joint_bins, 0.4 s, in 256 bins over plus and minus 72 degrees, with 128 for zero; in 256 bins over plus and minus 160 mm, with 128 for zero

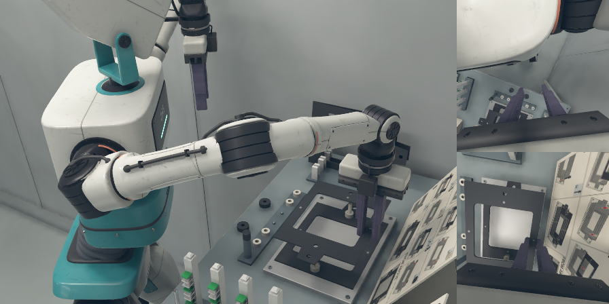R joints 114 15 -126 65 -56 76 -22, 576 -144 73, 0 0 -100, 86 -51 0, 19. L joints 145 38 -91 124 -36 93 -93, 225 120 269, 0 0 -100, 0 100 0, 48. Torso joints 353. Base. Camera 348 -1000 828, -5 84 -53, 100 2 -6

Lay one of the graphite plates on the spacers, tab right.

126 128 128 128 127 126 128 18 128 128 128 128 128 128 128 96 128 128 128 128
